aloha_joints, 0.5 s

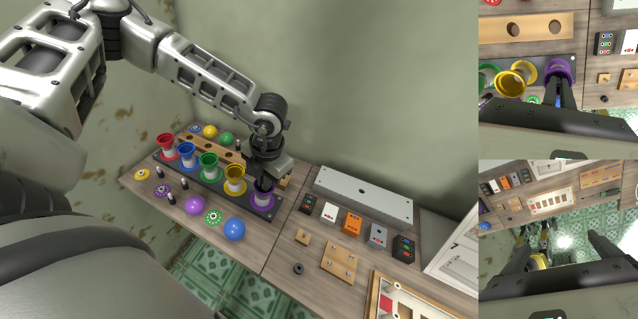R joints 13 124 20 121 -43 98 -143, 265 -305 1211, 0 0 -100, 0 -100 0, 110. L joints 107 40 -124 117 -93 61 -120, 394 155 919, 8 -3 -100, -26 -97 0, 9. Torso joints 440. Base. Head 33 46. Camera 107 44 1314, 58 38 -72, 55 -84 0
[1.874, 0.699, -2.171, 2.045, -1.616, 1.065, -2.100, 0.08, 0.224, 2.168, 0.355, 2.114, -0.755, 1.706, -2.497, 1.00, 0.440, 0.000, 0.000, 0.000, 0.578, 0.798]

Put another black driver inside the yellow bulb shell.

[1.884, 0.702, -2.165, 2.050, -1.606, 1.073, -2.103, 0.15, 0.225, 2.168, 0.355, 2.114, -0.754, 1.706, -2.497, 1.00, 0.440, 0.000, 0.000, 0.000, 0.577, 0.798]
